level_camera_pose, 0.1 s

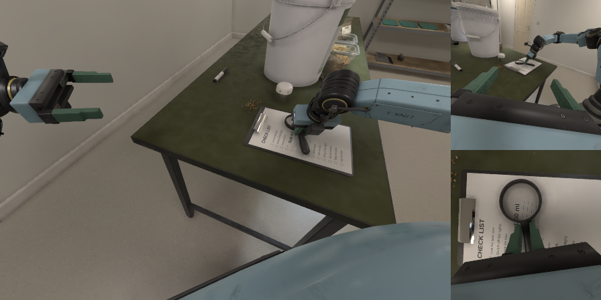R 245 396 430, 2 91 41, 100 1 -8, 17. L -263 206 340, 97 10 20, 19 10 -98, 110. Camera 418, 0 75 66, 100 0 0
R561599358502591541600501492017 L434552335597510520519510402110

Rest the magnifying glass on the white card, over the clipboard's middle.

R561599358502591541600501492000
